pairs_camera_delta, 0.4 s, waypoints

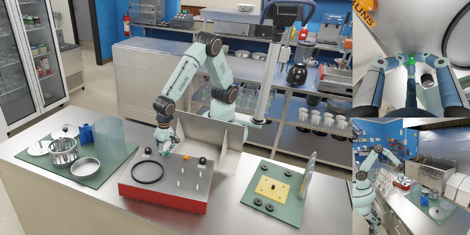R -60 167 1194, -3 86 50, -97 10 -22, 14, tips 0 -14 146, 13 7 146, -13 8 146. Base. Camera 852, 3 -86 -50

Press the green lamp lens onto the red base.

position x=+0 y=+10 z=+6 rotation rx=+0.2 ry=-0.2 rz=+0.3 grip=+11 thumb thumb_x=+0 thumb_y=+29 thumb_z=-19 index index_x=-34 index_y=-20 index_z=-30 middle middle_x=+34 middle_y=-20 middle_z=-30 | base forward=+0 left=+0 turn_left=+0.0
